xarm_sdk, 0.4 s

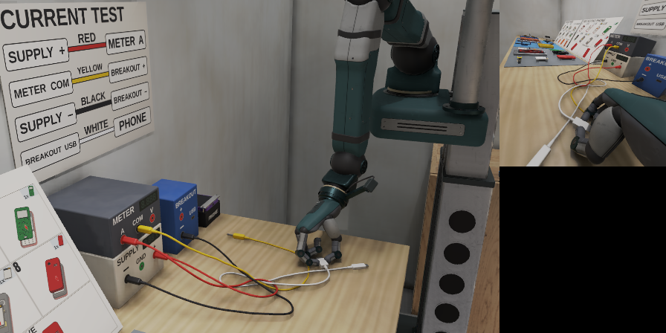R 184 492 817, -31 41 -86, 79 61 0, 4, tips 17 33 106, 18 59 108, 6 44 66. Base. Camera 44 1336 1330, 31 -89 -33, -94 -33 0
arm.set_servo_cartesian([184.4, 491.6, 817.0, 179.7, -30.8, 128.0])
arm.set_gripper_position(34)
arm.move_thumb(17.4, 32.7, 106.2)
arm.move_index(18.2, 59.5, 108.1)
arm.move_middle(6.4, 43.7, 66.2)
base.move(0.0, 0.0, 0.0)

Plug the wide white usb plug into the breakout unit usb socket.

arm.set_servo_cartesian([184.5, 488.4, 817.7, 180.0, -30.9, 128.0])
arm.set_gripper_position(0)
arm.move_thumb(18.4, 41.8, 102.2)
arm.move_index(19.7, 49.3, 103.0)
arm.move_middle(6.4, 44.8, 62.6)
